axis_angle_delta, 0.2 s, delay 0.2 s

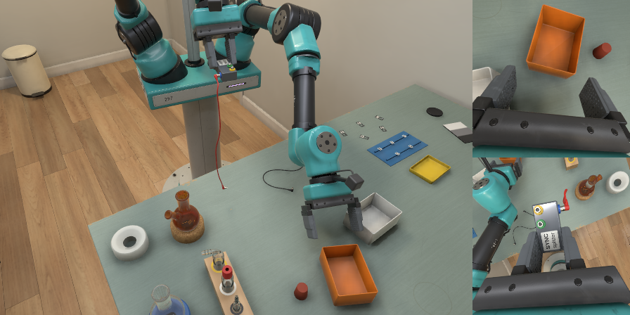R 663 -110 353, 51 -3 -86, -7 -100 0, 31. L 959 36 61, 76 -14 -64, -18 -98 1, 94. Camera 1284 -323 659, -70 27 -66, 37 93 -1

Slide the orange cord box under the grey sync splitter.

right position: 0.0 0.0 0.0; gripper: 0.1
left position: 2.9 -0.4 -2.6; rotation: -0.04 -0.94 0.33 2.7
